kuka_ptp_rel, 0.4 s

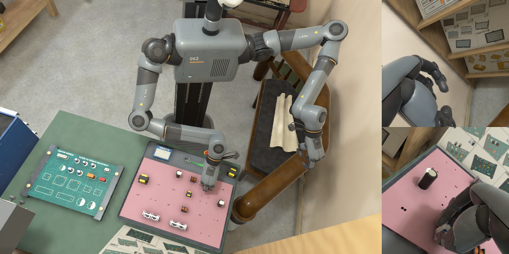R joints 41 25 -67 101 10 -96 96, 538 -10 32, 0 0 -100, 92 -39 0, 7, tips 17 34 123, 24 57 124, 6 57 124, -13 40 63. L joints -9 110 -10 130 53 -45 76, 511 379 183, 1 0 -100, -97 -26 -1, 11, tips 17 -28 107, 26 -65 109, 6 -44 75, -13 -40 66. Torso joints 656. Base. Camera 863 -225 1164, -48 13 -87, 11 99 8

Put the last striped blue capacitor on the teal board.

R: PTP_REL {A1 0.79, A2 0.43, A3 0.94, A4 1.76, A5 1.03, A6 -1.80, A7 -0.52}
R: GRIP(0.0)
R: SET_index({index_x 0.0, index_y -0.9, index_z 0.7})
R: SET_middle({middle_x 0.0, middle_y -1.5, middle_z 0.4})
R: SET_ring({ring_x -0.1, ring_y 0.5, ring_z -3.3})
L: PTP_REL {A1 -0.08, A2 0.41, A3 0.00, A4 0.02, A5 0.10, A6 0.28, A7 0.23}
L: GRIP(10.8)
